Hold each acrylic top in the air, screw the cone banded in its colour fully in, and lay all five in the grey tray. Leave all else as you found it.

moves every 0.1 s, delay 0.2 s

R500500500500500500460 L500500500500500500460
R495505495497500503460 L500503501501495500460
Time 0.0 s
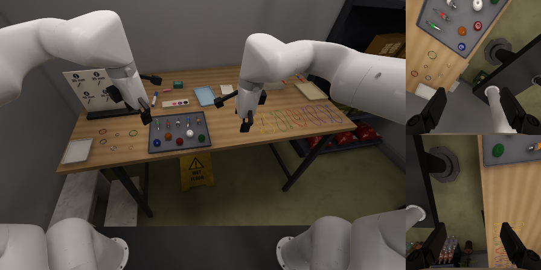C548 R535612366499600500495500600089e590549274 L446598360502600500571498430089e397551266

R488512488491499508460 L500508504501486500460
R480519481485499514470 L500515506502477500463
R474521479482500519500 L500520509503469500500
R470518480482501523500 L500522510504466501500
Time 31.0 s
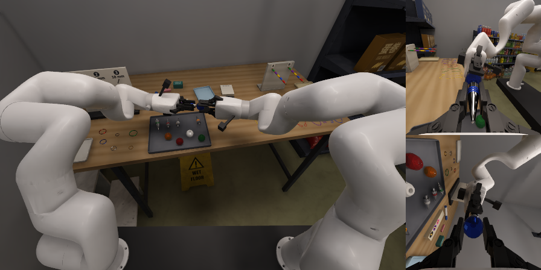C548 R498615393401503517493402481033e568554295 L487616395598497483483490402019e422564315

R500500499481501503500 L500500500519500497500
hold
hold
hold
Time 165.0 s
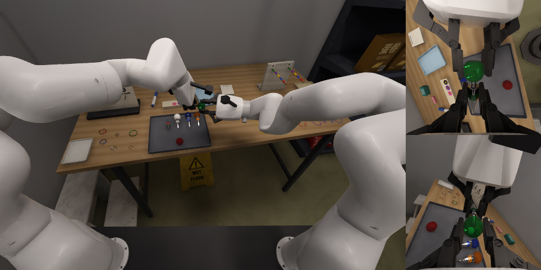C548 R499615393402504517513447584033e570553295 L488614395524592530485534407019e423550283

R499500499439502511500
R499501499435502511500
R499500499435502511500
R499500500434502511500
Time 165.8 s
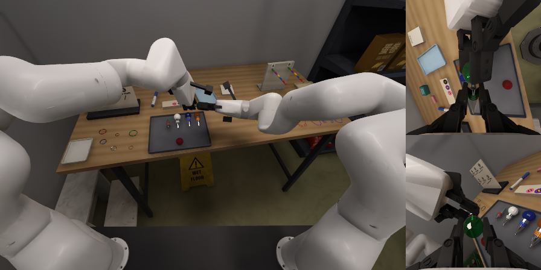C548 R498615393402504518514575565033e570553295 L488614395524592530486534407019e423550283

R499500500434502511500e497501500
R499500500434502511500
R499500499435502512500
R499500500434502512500
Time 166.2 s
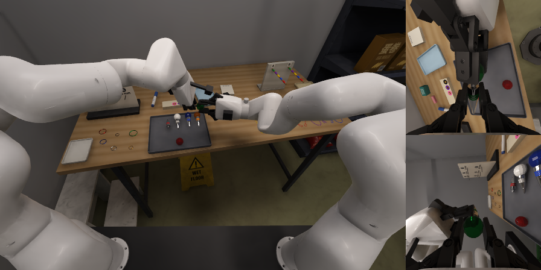C548 R498615393402504518500598482033e571553295 L488614395524592530485534407019e423550283

R499500500434502512500
R499500500434502511500
R500500500435502511500
R500500500434502511500
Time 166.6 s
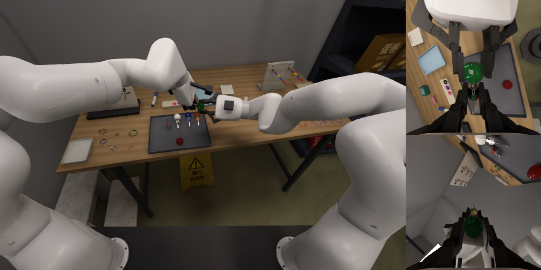C548 R498615393402503517486548413033e571553295 L488614395524592530485534407019e423550283

R500500500434502512500
R500500499434502512500
R501500499434503511500
R502500499434502511500
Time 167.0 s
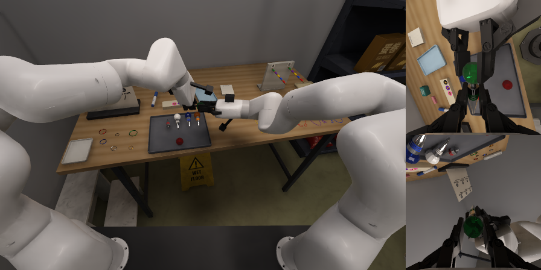C548 R498615393401504517483462409033e571553296 L488614395524592530485534407019e423550283

R502500500434502511500
R502501500434502512500
R502501500435502511500
R502501500438502510500e498500499
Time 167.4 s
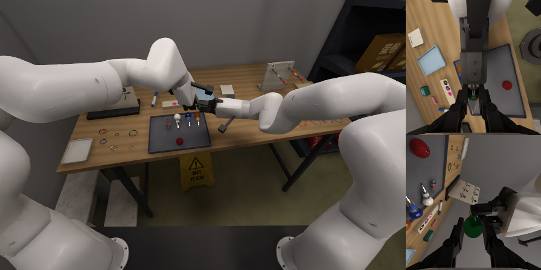C548 R498615393401503517492404473033e572553295 L488614394524592530485534407019e423550283

R502500500458502507500
R502500500481501503500
hold
hold
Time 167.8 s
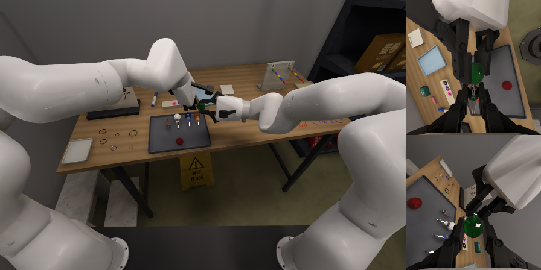C548 R499615393401503517505412548033e571553295 L489614394524592530485534407019e423550283

hold
L498500502500500500511
hold
hold
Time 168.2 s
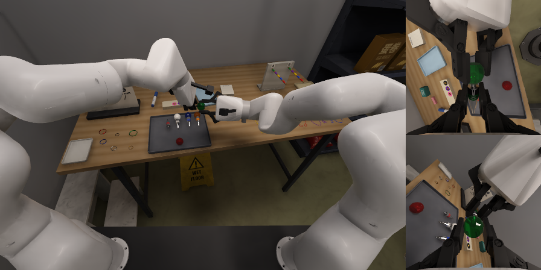C548 R499615393402503517506414551033e571553295 L489614394524592530485534407019e423550283

hold
R499499501511500498500 L499501499497501496500
R497500501530499495500 L497501500490504489500
R496500501546498493500 L495500502483506481500
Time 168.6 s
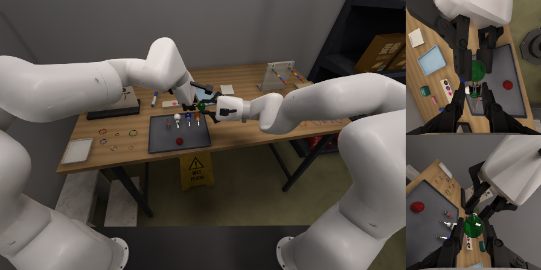C548 R499615393402504517505414550033e572553295 L488614395525592530485534407030e423550283

R497500500552498491500 L496501502479508474500
R500499500553498491500 L498501501476507468500
R500499500553498491500 L498501502472505464500
R500501500553498491500 L498501503467501462500
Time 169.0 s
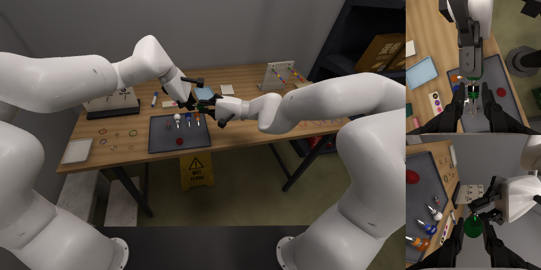C548 R498615393402504517495400494033e571554296 L487614395549587507484517403030e423551288

R500500500553498491500 L498501502463498462500
R500499500554498491500 L499501501457494464500e495527551
R500499500554498491500 L497502502451489468500
R500500500553498491500 L499502500446486474500
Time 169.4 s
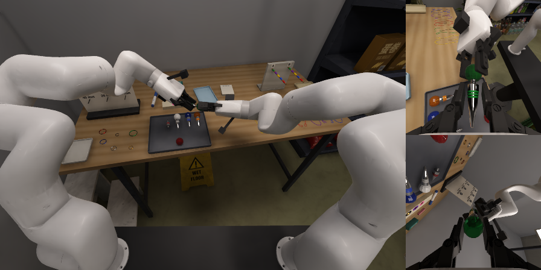C548 R498615393402504517485430430033e571553296 L487614395583551477484482403030e423557305

R500500499553498491500 L498501500442483481500
R500499500553498491500 L499501499439484491500
R500499500554498491500 L500501499437489500500
R500499500554498491500e496500499 L500499499437495506500
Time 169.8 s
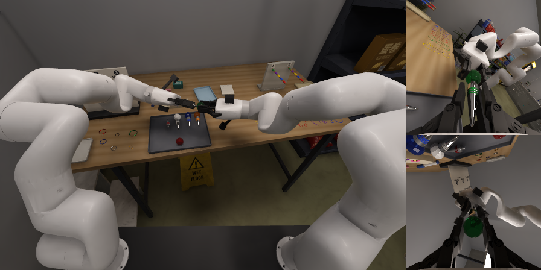C548 R498615393402504517483494402033e571553295 L486615396597505476488425435030e420564316

R500500500553498491500 L500501500437500509500
R500501499553498492500 L500500500438502510500
R500501500553498492500 L500500500438502511500
R500501500554498491500 L501500499438502511500
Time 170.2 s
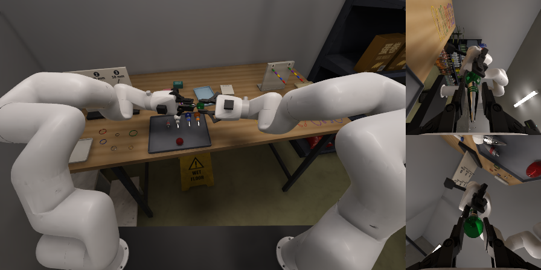C548 R498615393401504517489562422033e570553295 L486615396598497483499401511030e419563315

R500499500554498491500 L500499500438502511500
R500499500554498491500 L500501500437502510500e503501501
R500500500553498491500 L500501500437502510500
R500500500553498491500 L500500500438502511500
